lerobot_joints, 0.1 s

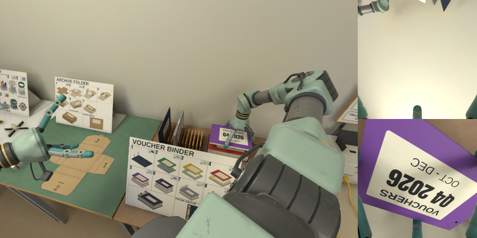R joints 8 93 -53 72 -84 57 111, 242 -710 89, 0 0 -100, 89 45 0, 142, tips 0 -87 142, 80 46 140, -80 46 140. L joints 80 21 -90 79 -30 42 54, 543 -135 372, -8 -98 -18, 51 11 -85, 142, tips 0 108 127, 96 -55 128, -94 -54 130. Torso joints 480. Base. Head -49 40. Camera 81 -68 725, 50 -57 -65, -75 -66 0
{"right_j1.pos": 8.0, "right_j2.pos": 92.9, "right_j3.pos": -53.0, "right_j4.pos": 72.0, "right_j5.pos": -84.5, "right_j6.pos": 57.0, "right_j7.pos": 110.8, "right_grip.pos": 100, "right_thumb_x.pos": 0.0, "right_thumb_y.pos": -87.5, "right_thumb_z.pos": 142.1, "right_index_x.pos": 79.8, "right_index_y.pos": 45.5, "right_index_z.pos": 139.9, "right_middle_x.pos": -80.4, "right_middle_y.pos": 46.0, "right_middle_z.pos": 139.6, "left_j1.pos": 80.1, "left_j2.pos": 21.0, "left_j3.pos": -89.7, "left_j4.pos": 78.9, "left_j5.pos": -29.9, "left_j6.pos": 42.4, "left_j7.pos": 54.2, "left_grip.pos": 100, "left_thumb_x.pos": 0.0, "left_thumb_y.pos": 108.1, "left_thumb_z.pos": 127.4, "left_index_x.pos": 95.8, "left_index_y.pos": -55.3, "left_index_z.pos": 128.3, "left_middle_x.pos": -94.2, "left_middle_y.pos": -54.5, "left_middle_z.pos": 129.5, "t1.pos": 480.2, "forward.pos": 0.0, "left.pos": 0.0, "turn_left.pos": 0.0, "pan.pos": -48.9, "tilt.pos": 40.3}

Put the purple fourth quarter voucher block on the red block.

{"right_j1.pos": 7.9, "right_j2.pos": 93.1, "right_j3.pos": -53.0, "right_j4.pos": 72.1, "right_j5.pos": -84.6, "right_j6.pos": 57.0, "right_j7.pos": 111.0, "right_grip.pos": 100, "right_thumb_x.pos": 0.0, "right_thumb_y.pos": -76.7, "right_thumb_z.pos": 146.0, "right_index_x.pos": 52.9, "right_index_y.pos": 37.3, "right_index_z.pos": 148.9, "right_middle_x.pos": -54.5, "right_middle_y.pos": 38.4, "right_middle_z.pos": 148.6, "left_j1.pos": 80.1, "left_j2.pos": 21.0, "left_j3.pos": -89.7, "left_j4.pos": 78.9, "left_j5.pos": -29.9, "left_j6.pos": 42.4, "left_j7.pos": 54.2, "left_grip.pos": 100, "left_thumb_x.pos": 0.0, "left_thumb_y.pos": 109.3, "left_thumb_z.pos": 126.1, "left_index_x.pos": 95.5, "left_index_y.pos": -54.7, "left_index_z.pos": 128.5, "left_middle_x.pos": -95.4, "left_middle_y.pos": -55.1, "left_middle_z.pos": 128.3, "t1.pos": 480.2, "forward.pos": 0.0, "left.pos": 0.0, "turn_left.pos": 0.0, "pan.pos": -48.8, "tilt.pos": 40.3}
